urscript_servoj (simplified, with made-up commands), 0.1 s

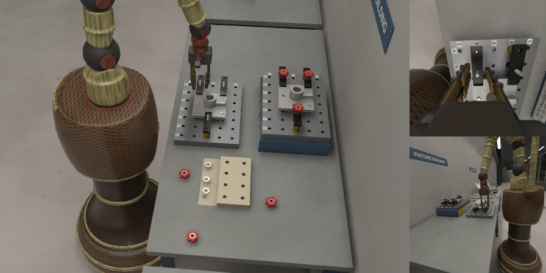R joints -34 6 42 113 0 19 -55, 355 221 87, -1 -1 -100, 100 -1 -1, 39. Torso joints 269. Base. Camera 494 -1280 1427, -5 67 -74, 100 8 0
servoj([-0.5965, 0.1037, 0.7284, 1.9748, 0.0015, 0.3399, -0.9662])
rq_move(180)
set_torso([0.269])
set_base([0.000, 0.000, 0.0000])

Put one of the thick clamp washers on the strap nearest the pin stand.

servoj([-0.5975, 0.0971, 0.7238, 1.9780, 0.0014, 0.3482, -0.9653])
set_base([0.000, 0.000, 0.0003])
